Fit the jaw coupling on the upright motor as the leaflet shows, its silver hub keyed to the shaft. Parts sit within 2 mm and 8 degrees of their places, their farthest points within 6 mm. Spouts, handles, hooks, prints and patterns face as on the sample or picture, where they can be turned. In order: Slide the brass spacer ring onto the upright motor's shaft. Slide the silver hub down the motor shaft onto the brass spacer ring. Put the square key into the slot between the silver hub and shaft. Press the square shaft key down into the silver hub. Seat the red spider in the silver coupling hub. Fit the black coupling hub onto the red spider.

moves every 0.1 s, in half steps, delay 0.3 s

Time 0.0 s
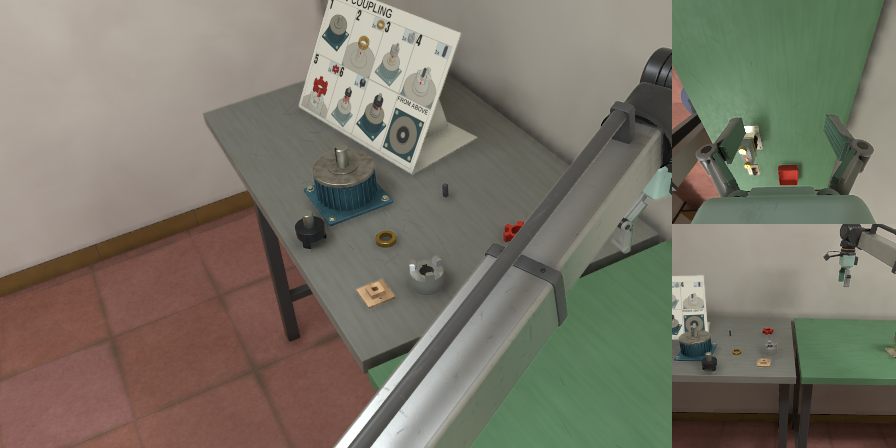C539 R585676448500600500591500541096e568625431

hold
B502500500
B509500502
B518500503
B528500505
B537500507
B544500508
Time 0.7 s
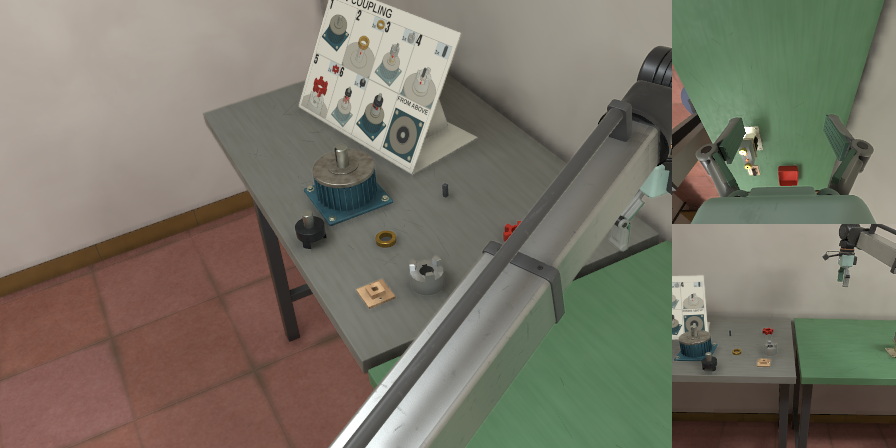C539 R583676452500600500591500541096e566625434

B551499509
B557499510
B563499511
B566497512
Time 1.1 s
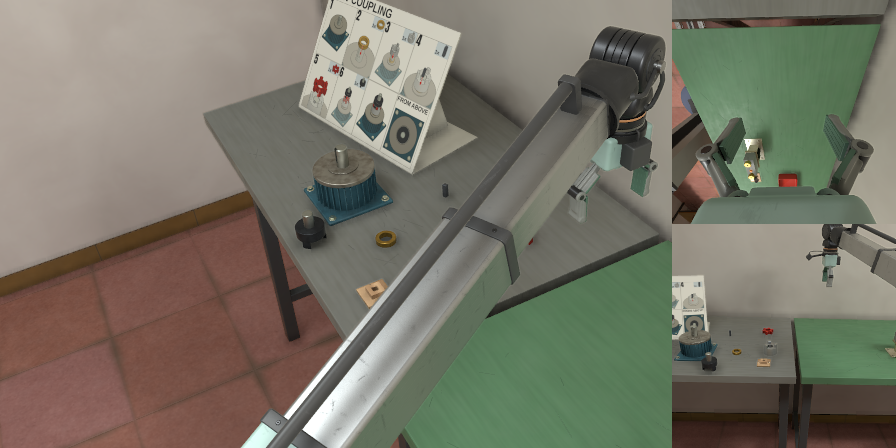C539 R570676475500600500590500544096e555625454

B569496513
B570497513
B571496513
B570495513
